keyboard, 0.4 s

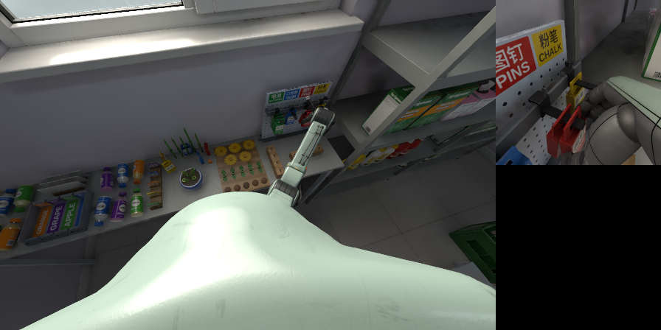R 330 651 660, -28 82 49, 90 5 43, 47, tips 19 23 148, 31 90 150, 8 88 150, -14 51 69. Base. Camera 1679, 0 87 50, 100 0 0

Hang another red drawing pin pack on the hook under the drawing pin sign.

> z2 thumb -1 -6 0 index 1 5 0 middle 0 3 0
